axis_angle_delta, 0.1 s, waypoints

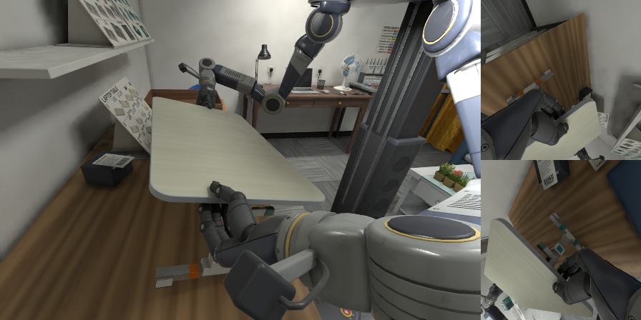R 463 -217 1058, -15 99 0, 38 6 -92, 10, tips 16 36 124, 21 62 126, 3 60 126, -13 58 121, -28 56 109. L 528 280 1095, 21 -97 10, -39 1 92, 8, tips 15 -36 123, 22 -58 125, 3 -60 125, -13 -58 121, -28 -55 109. Base. Camera 566 520 1298, -26 -82 -51, -96 27 5

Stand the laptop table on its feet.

right position: 1.1 0.1 0.0; rotation: -0.03 1.00 0.00 10.9; gripper: 0.0; thumb: -0.1 2.7 -1.2; index: -0.2 -2.0 -0.8; middle: 0.1 -1.0 -0.4; ring: 0.1 -0.4 -0.1; little: 0.0 0.0 0.0
left position: 1.6 0.1 -2.0; rotation: -0.06 1.00 0.00 11.6; gripper: 0.0; thumb: 0.6 -2.7 -1.2; index: -0.2 1.4 -0.6; middle: 0.1 1.2 -0.5; ring: 0.1 0.4 -0.2; little: 0.0 0.0 0.0
base: 0.0 0.0 0.0
